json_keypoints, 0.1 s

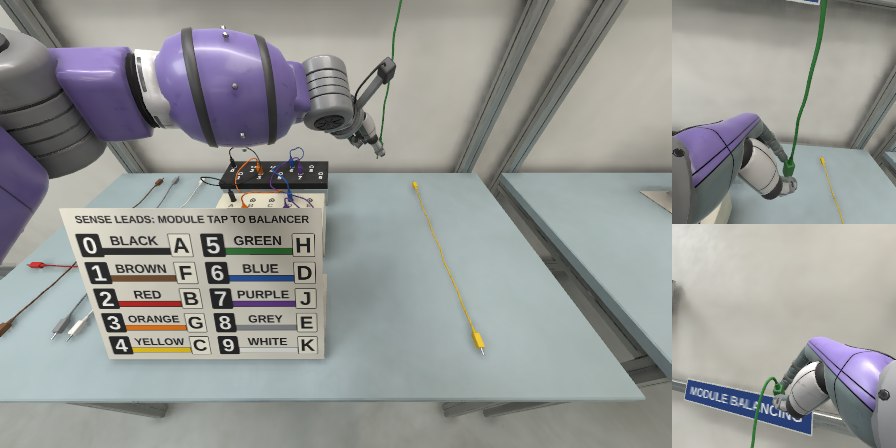R 657 -118 731, 50 64 -59, 76 0 65, 1, tips 15 36 124, 16 58 125, 6 45 63, -10 43 55. L 617 -88 272, 17 -61 -77, -96 -27 0, 13, tips 15 -27 124, 15 -67 125, 6 -44 74, -10 -40 66. Base. Head 0 46. Camera 147 0 512, 70 0 -72, 0 -100 0
{"right": {"points": [597.4, -195.0, 801.3, 649.2, -118.2, 724.3, 665.3, -118.3, 737.9], "thumb": [15.2, 35.6, 123.9], "index": [15.8, 58.4, 124.9], "middle": [6.5, 44.8, 62.7], "ring": [-9.9, 42.9, 55.4]}, "left": {"points": [595.7, -14.3, 364.1, 600.7, -92.4, 271.5, 632.4, -83.5, 271.6], "thumb": [14.8, -27.5, 124.5], "index": [15.4, -66.9, 125.2], "middle": [6.4, -43.9, 74.3], "ring": [-9.8, -40.3, 65.6]}, "base": [0.0, 0.0, 0.000], "head": [0.001, 0.799]}

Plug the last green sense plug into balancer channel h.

{"right": {"points": [597.0, -194.5, 801.7, 649.3, -117.7, 725.0, 664.5, -117.8, 738.0], "thumb": [16.8, 48.3, 119.4], "index": [17.8, 46.3, 120.6], "middle": [6.4, 45.0, 63.3], "ring": [-9.9, 42.1, 56.2]}, "left": {"points": [595.4, -15.0, 364.1, 600.3, -93.2, 271.6, 632.4, -84.2, 271.8], "thumb": [14.9, -26.9, 124.6], "index": [15.3, -66.6, 125.2], "middle": [6.3, -44.3, 74.4], "ring": [-9.8, -40.3, 65.7]}, "base": [0.2, 0.3, 0.000]}
